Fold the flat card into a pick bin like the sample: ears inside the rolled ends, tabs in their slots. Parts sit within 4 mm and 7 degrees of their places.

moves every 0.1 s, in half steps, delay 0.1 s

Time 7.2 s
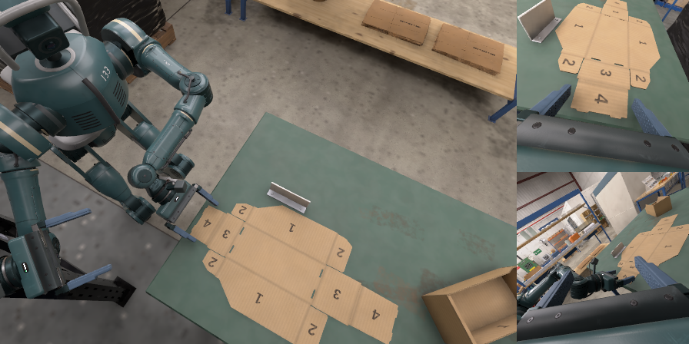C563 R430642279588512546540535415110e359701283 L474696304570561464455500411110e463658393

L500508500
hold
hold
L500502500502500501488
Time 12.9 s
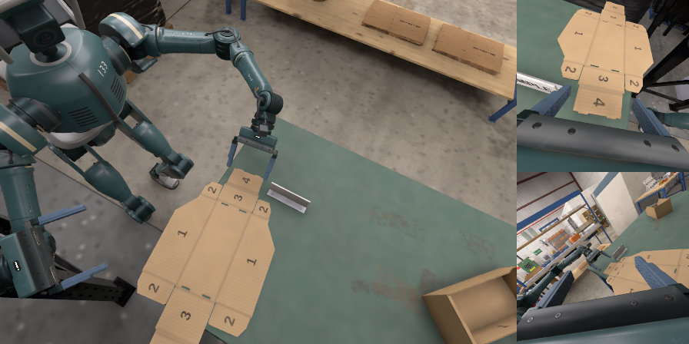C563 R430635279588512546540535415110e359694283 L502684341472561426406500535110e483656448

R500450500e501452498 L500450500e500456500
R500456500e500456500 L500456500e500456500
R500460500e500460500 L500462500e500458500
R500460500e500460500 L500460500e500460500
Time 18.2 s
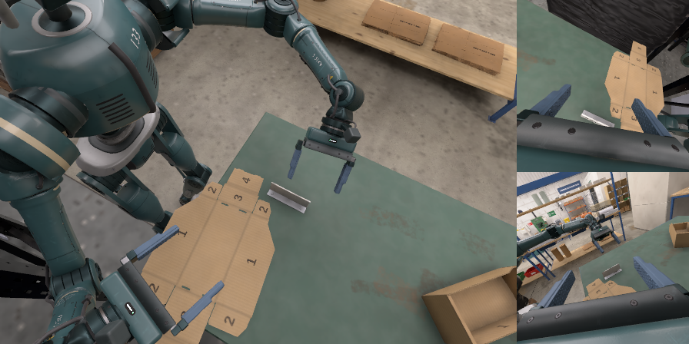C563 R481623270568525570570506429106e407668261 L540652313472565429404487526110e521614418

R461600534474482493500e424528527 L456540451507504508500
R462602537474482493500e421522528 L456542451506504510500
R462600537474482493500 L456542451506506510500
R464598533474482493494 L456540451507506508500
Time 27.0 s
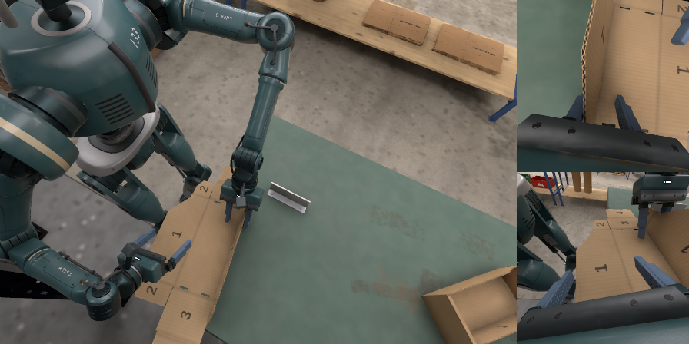C563 R450695293545553572589464471110e359672288 L496697304487584447405505531046e517608392

R522522493495500488500e515514515
R524500493e519512499
R519476494
R517448493501502498500
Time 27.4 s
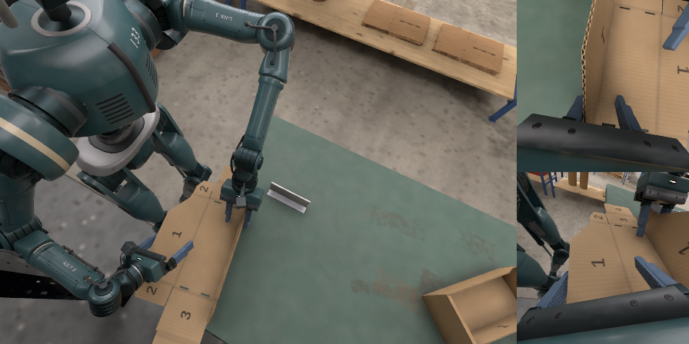C563 R453697292547553571587458473110e362674288 L496697304487584447405505531046e517608392

R523428494
R536424492
R547426489
R559434484e564504453
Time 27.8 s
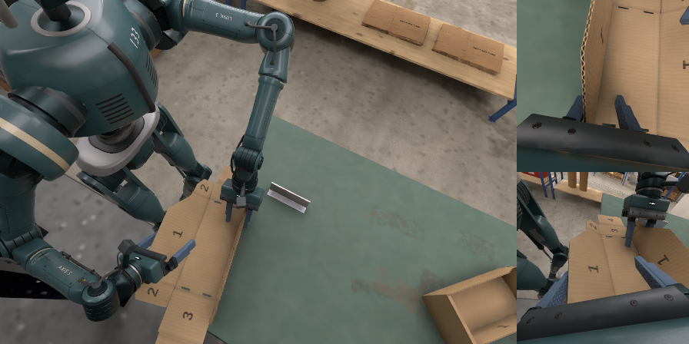C563 R458682290548552570586458473110e368674280 L496697304488584447405505530046e517608392

R567446481e575502454
R573462478e577498457
R577478475e579496463
R576496477502500501500e573496473
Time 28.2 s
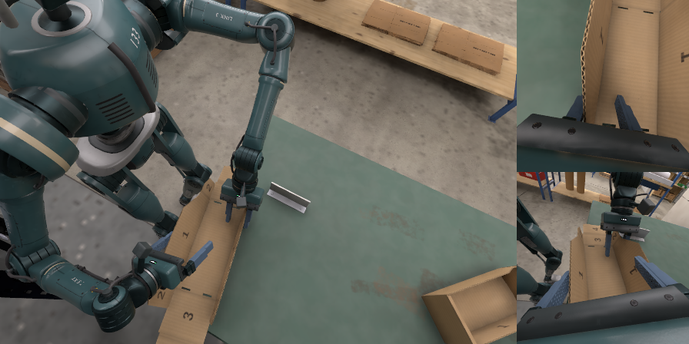C563 R473672285548552571586458472110e385674270 L496697304488584447405505530046e517608392

R570510479501500503500e567496481
R560518482502502505500
R545524483503502511500 L496514503
R529522488505502516500
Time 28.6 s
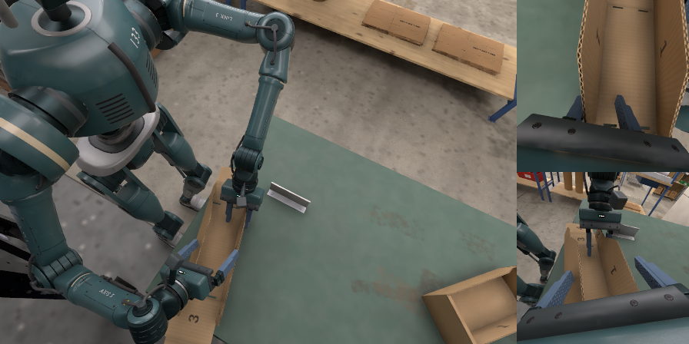C563 R487675281545553572589464472110e397672266 L496697303488584447405505530046e517608392

R514518494507502522500
R506514497507502522500
R504514497506500523500
R505514498507500524500
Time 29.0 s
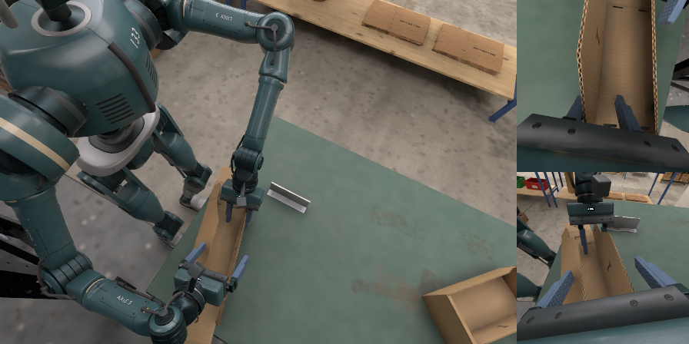C563 R489679280535556575593481470110e403670264 L496697303488584447405505530046e517608392

R505512498508500523500
R497508501510500519500
R486500504512500516500e495488484
R468488508518500505500e468494487
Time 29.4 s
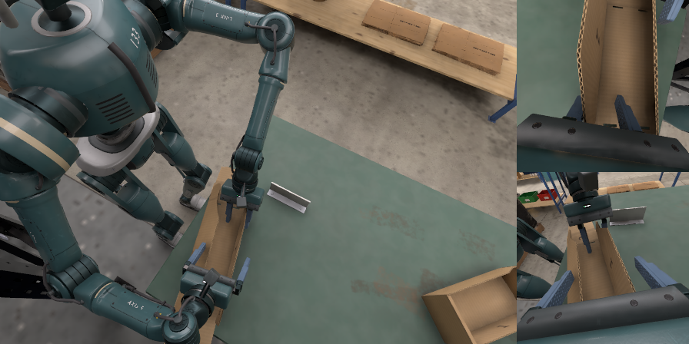C563 R489680280527556579595497469110e406668262 L496697303488584447405505530046e517608392

R453478511523500494500e452508504 L498512504
R455476512528500490500 L497504505
R466480509528500490500 L500490509500502500500
R480488503519500494500 L510460524493502505500
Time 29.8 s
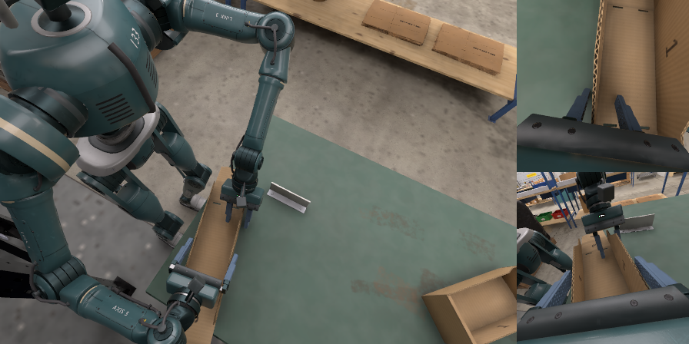C563 R480676282529539587595500469110e396670264 L496696304487584448405505531046e517607393

R492494502510500498500 L519430537484500509500
L525424550477500513500
L534430555474500515500
R500502500 L555454550472500514500
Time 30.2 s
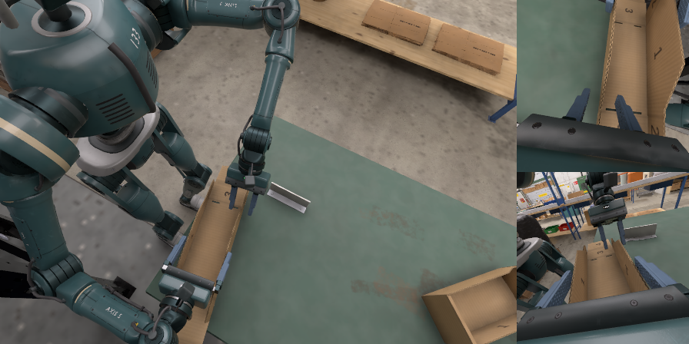C563 R478674283529533590595500469110e396671265 L500682313481575437405502531046e521606416

R500504500 L577478543474502511500
L584494538477502508500
L575500533478500507500
L544502519
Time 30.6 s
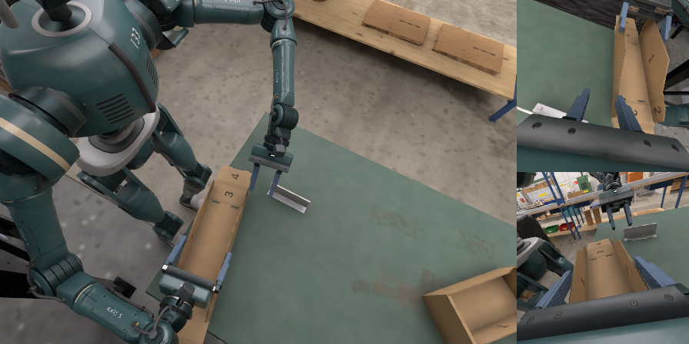C563 R478675283529533590595500469110e396671265 L517677322475561424405500531046e517624435

hold
hold
L498500499500500500500
hold
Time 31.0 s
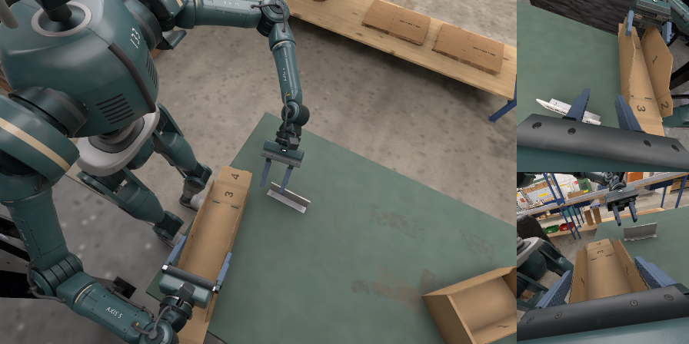C563 R478675283529533590595500469110e396671265 L520678324475558422405500531046e516625436

R502500501 L502500505
R504500509 L510500519500502500500
R508498523 L517498536
R515498540 L526496548500502500500
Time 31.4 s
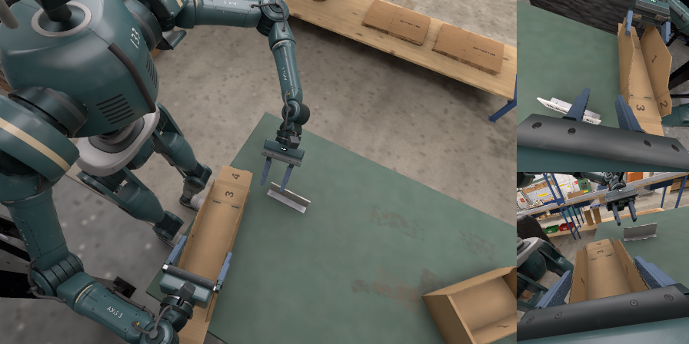C563 R479675284529533590595500469110e396672265 L522677327474558422405500532046e515625440

R521498550 L526494553
R523500558 L526494553500504500500
R525500563501502498500 L525496554
R525500563e513520530 L528498554500502500500
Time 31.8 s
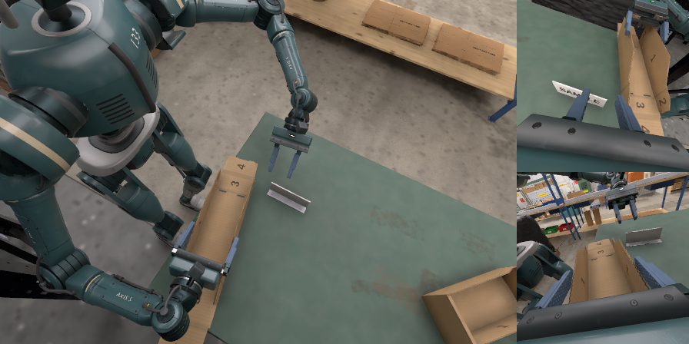C563 R484675298530533590595500468110e398674270 L528676340473558423406500534046e512626448

R523500562500502500500e515518531 L528500554500502500500
R525500563500504500500e513516530 L528502554500504500500
R525500563500504500500e514514528 L528506554
R525500563500504500500 L528508554500502500500
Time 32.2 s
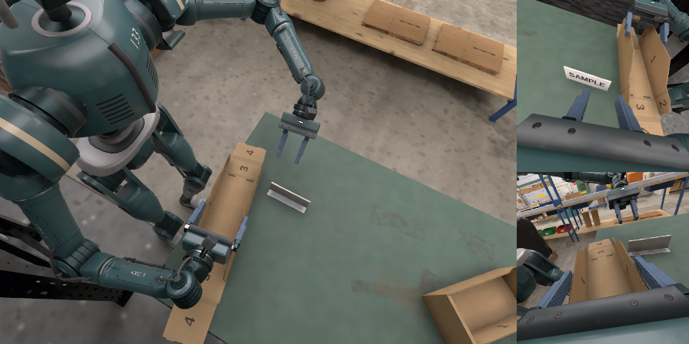C563 R489675310532533589594500466110e402678276 L534676350471557423407501536046e509626453

R525500563500506500500 L527506551499504502500
R525500563500506500500 L529506552
R523502558500504500500 L525508550502504501500
R518502543501504498500 L521504541
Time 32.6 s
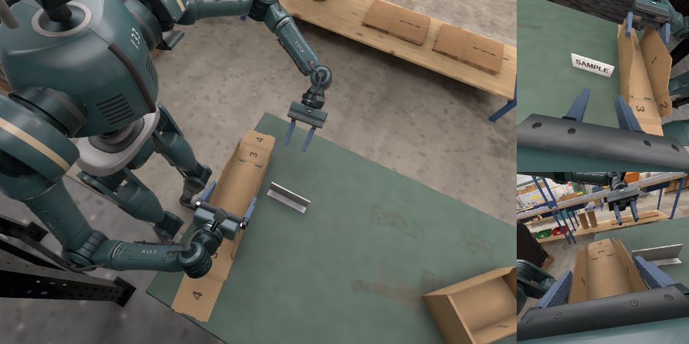C563 R495675324535533588593500463110e406680282 L540678362469557424407500537046e508626456

R510504528 L514502528
R504508514503502499500 L508502515
R500512504
R500514500502500501500
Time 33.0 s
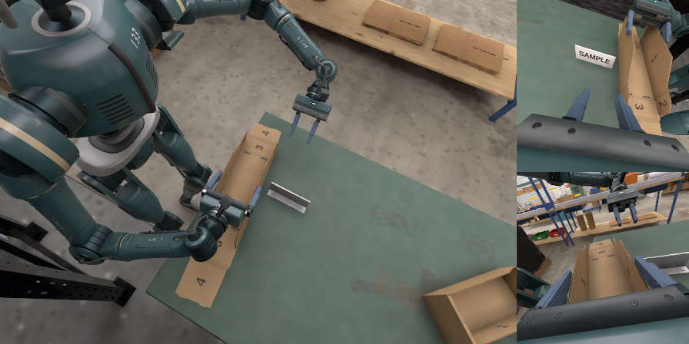C563 R497675329537532588592500462110e406681284 L543678367469557424408500538046e507626457

hold
hold
R498510499 L490534493500498500500
R497508501503500499500 L478564486500494500500e496516498
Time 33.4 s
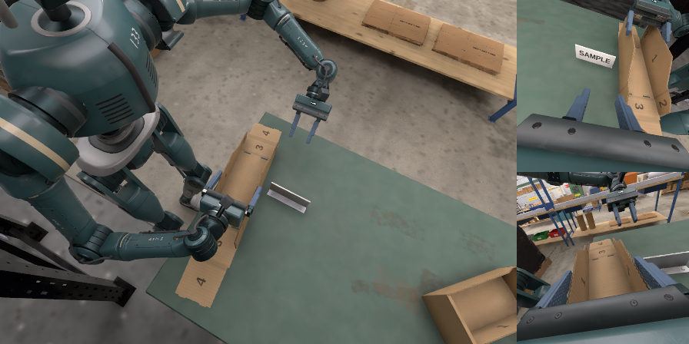C563 R497675329536532587592500462110e406681284 L541683366469557424407500537046e507627457

L463570489500492500500
R497506501 L451558494
L437536496
L431516488500498500500
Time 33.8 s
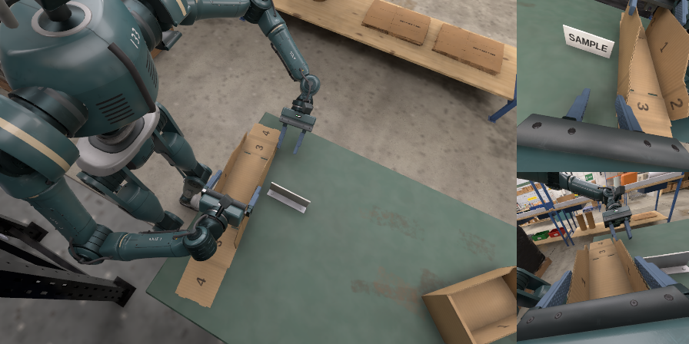C563 R497675329536532587592500462110e406681284 L531693364472557423406500534046e504630460

L435506470
L448502449
L472500437
L502500437
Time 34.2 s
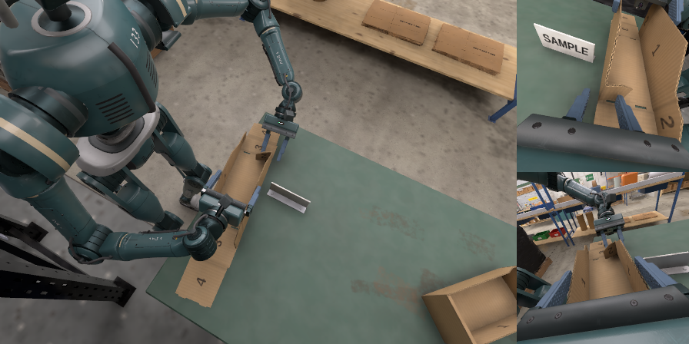C563 R497675329536532588592500462110e406681284 L520694354472558423406500534046e505631458

L517500455
L518500475
L514500491
hold
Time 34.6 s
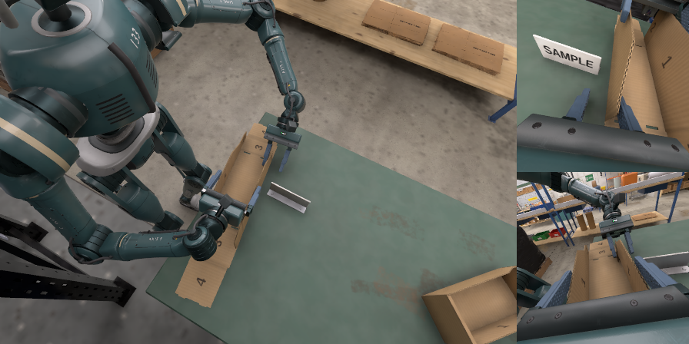C563 R497675329536532587592500462110e406681284 L523694349472558423406500534047e508633452

L504500500
L503500499
hold
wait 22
L503500529
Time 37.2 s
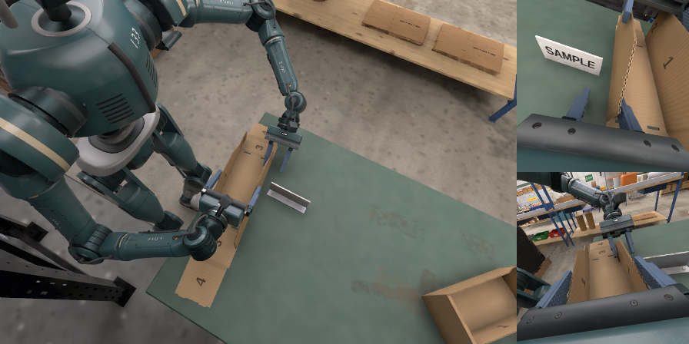C563 R497675329537532587592500461110e406681284 L523694349472557423406500534047e508633452

L504500561
L508500586
R497506501 L513498595e470476552
R496506500 L503496597
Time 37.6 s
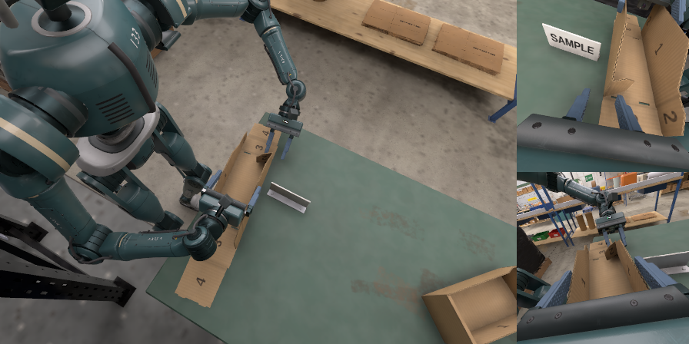C563 R497675329537532587592500461110e405681284 L525694366473558423406500533046e502630463

R495506502e493506512 L483494591
L449496575
R495506502 L423498559
L408500544
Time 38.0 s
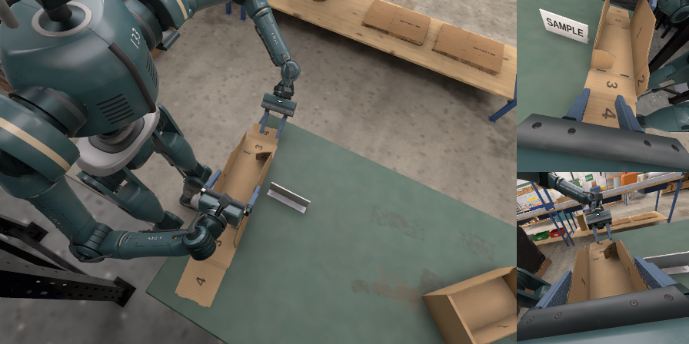C563 R496675329536532587592500462110e405682285 L516693383473558423406500533046e491623476

L404500535
L403500525
L409500508
L438502476
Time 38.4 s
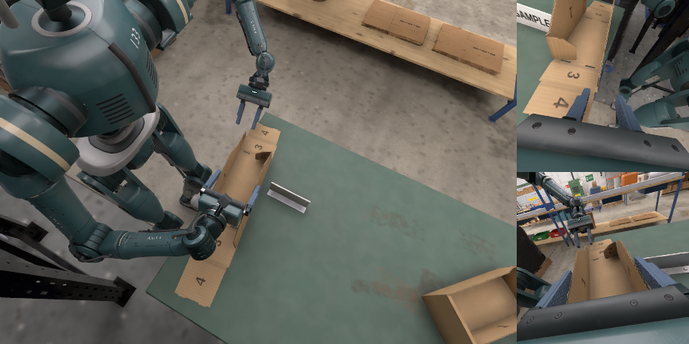C563 R496675329536532588592500462110e405682285 L495693388473558423406500533046e481617484

L473504449
L514506440
L543506441
L541502436
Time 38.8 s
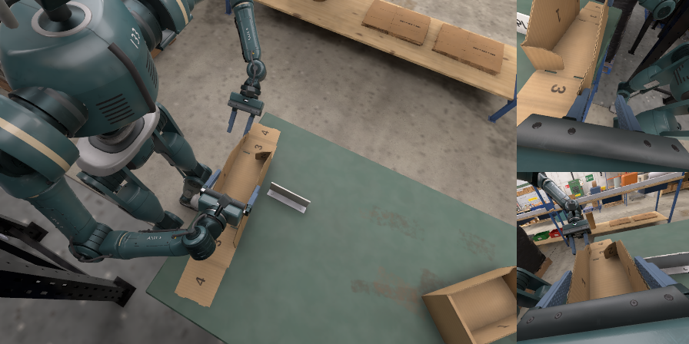C563 R496675329537532587592500461110e405682285 L497694375472558423406500534046e488623478

L523500428e550526454
L495498429498500499500
L470498441
L462500466
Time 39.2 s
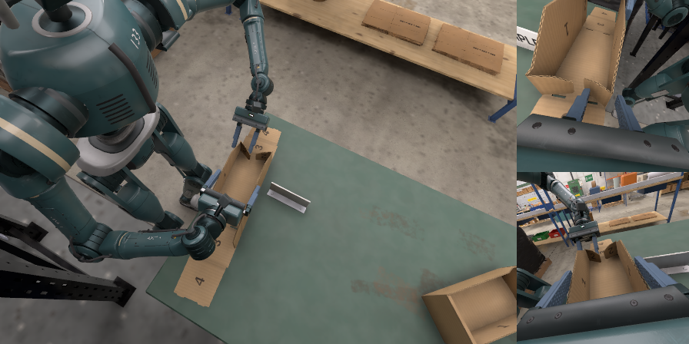C563 R496675329537532587592500461110e405682285 L494694361472557423406500534046e496628470

L466500487
L479500498
L490500502
hold
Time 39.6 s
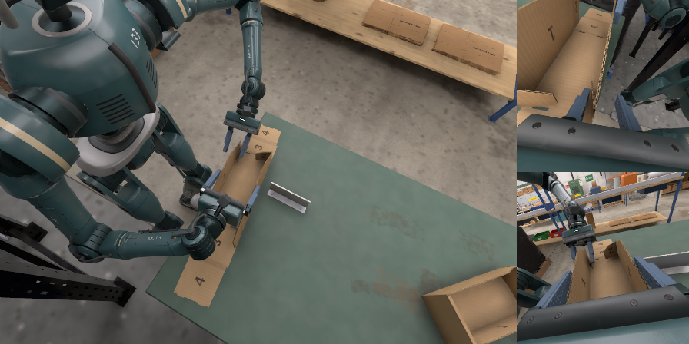C563 R496675329536532587592500462110e405682285 L490694361472557423406500534047e497628469

hold
hold
L500502500
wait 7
L500500500
hold
hold
hold
hold
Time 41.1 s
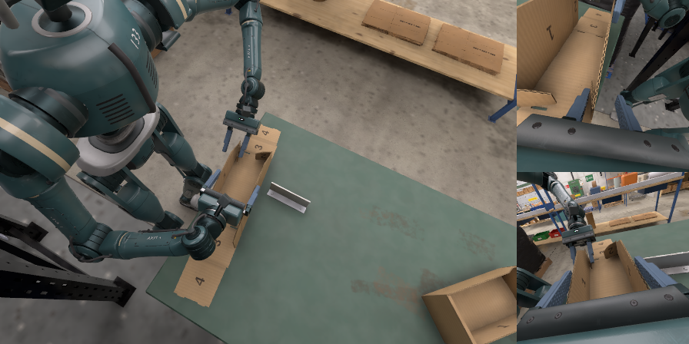C563 R496675329536532587592500462110e405682285 L490694361472557423406500534047e497628469

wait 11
L499500502
hold
hold
hold
L516500520
R501506498 L535500541
